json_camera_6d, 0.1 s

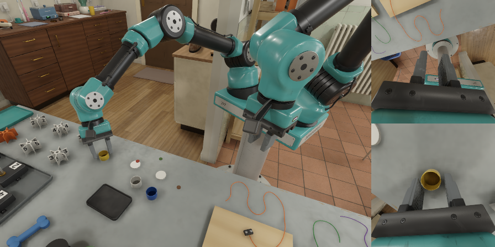R -293 98 694, 16 94 29, -86 28 -43, 41. L 175 38 457, -3 80 60, -63 -48 61, 24. Camera 1320, 3 -80 -60
{"right": {"position": [-0.293, 0.098, 0.694], "rotation": [0.486, 0.184, -0.854, -0.859, 0.279, -0.429], "gripper": 0.041}, "left": {"position": [0.175, 0.038, 0.457], "rotation": [-0.776, 0.355, -0.520, -0.629, -0.479, 0.612], "gripper": 0.024}}

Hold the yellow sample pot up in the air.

{"right": {"position": [-0.293, 0.098, 0.694], "rotation": [0.484, 0.182, -0.856, -0.860, 0.281, -0.427], "gripper": 0.028}, "left": {"position": [0.175, 0.038, 0.458], "rotation": [-0.777, 0.356, -0.520, -0.629, -0.478, 0.613], "gripper": 0.024}}
